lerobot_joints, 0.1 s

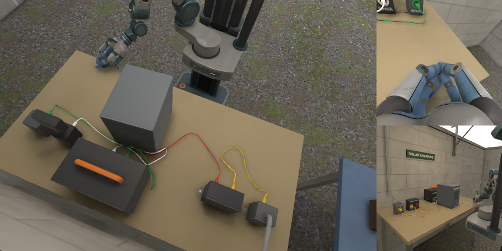R joints 106 -64 26 139 -13 -46 104, 412 -435 57, 75 -46 -48, -65 -63 -42, 1, tips 0 -7 160, 11 0 161, 0 14 156, -14 0 157. Torso joints 539. Base. Camera 930 205 922, -42 -10 -90, -41 91 9
{"j1.pos": 105.6, "j2.pos": -64.0, "j3.pos": 26.4, "j4.pos": 139.3, "j5.pos": -13.0, "j6.pos": -46.0, "j7.pos": 104.5, "grip.pos": 1, "thumb_x.pos": 0.0, "thumb_y.pos": -6.7, "thumb_z.pos": 159.9, "index_x.pos": 11.5, "index_y.pos": 0.0, "index_z.pos": 160.9, "middle_x.pos": 0.0, "middle_y.pos": 13.6, "middle_z.pos": 155.8, "ring_x.pos": -14.3, "ring_y.pos": 0.0, "ring_z.pos": 156.5, "t1.pos": 539.0, "forward.pos": 0.0, "left.pos": 0.0, "turn_left.pos": 0.0}

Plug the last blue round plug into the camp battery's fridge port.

{"j1.pos": 105.2, "j2.pos": -63.7, "j3.pos": 26.4, "j4.pos": 139.4, "j5.pos": -12.6, "j6.pos": -46.1, "j7.pos": 104.9, "grip.pos": 0, "thumb_x.pos": 0.0, "thumb_y.pos": 3.6, "thumb_z.pos": 154.7, "index_x.pos": -4.8, "index_y.pos": 0.0, "index_z.pos": 152.8, "middle_x.pos": 0.0, "middle_y.pos": 9.3, "middle_z.pos": 153.6, "ring_x.pos": -8.9, "ring_y.pos": 0.0, "ring_z.pos": 154.2, "t1.pos": 539.0, "forward.pos": 0.0, "left.pos": 0.0, "turn_left.pos": 0.0}
